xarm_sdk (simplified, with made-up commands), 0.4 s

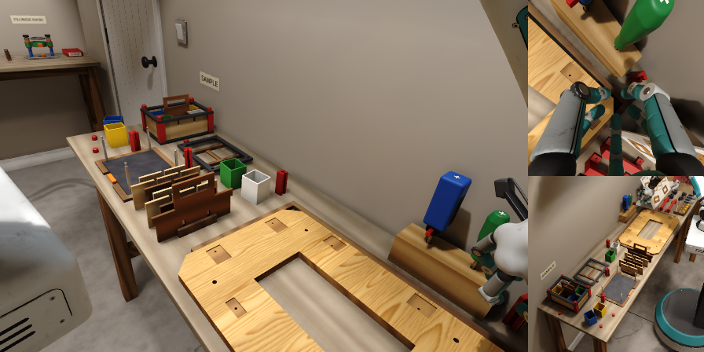R 605 -423 137, 40 -4 -92, -24 -97 -6, 37, tips 0 -26 146, 25 -8 147, 15 21 147, -15 21 147, -25 -8 147. Base. Camera 118 -327 484, 68 54 -51, 65 -76 7
arm.set_servo_cartesian([604.9, -423.3, 137.1, -176.3, -23.3, -15.3])
arm.set_gripper_position(196)
arm.move_thumb(0.0, -26.3, 146.4)
arm.move_index(25.0, -8.2, 146.7)
arm.move_middle(15.2, 21.4, 146.8)
arm.move_ring(-15.3, 21.3, 146.8)
arm.move_little(-25.0, -8.2, 146.7)
base.move(0.0, 0.0, 0.0)

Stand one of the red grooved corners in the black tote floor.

arm.set_servo_cartesian([648.5, -453.0, 115.1, -170.5, -23.8, -29.7])
arm.set_gripper_position(195)
arm.move_thumb(0.0, -26.5, 147.0)
arm.move_index(25.0, -8.3, 147.0)
arm.move_middle(15.7, 21.3, 147.1)
arm.move_ring(-15.7, 21.3, 147.1)
arm.move_little(-25.0, -8.4, 147.0)
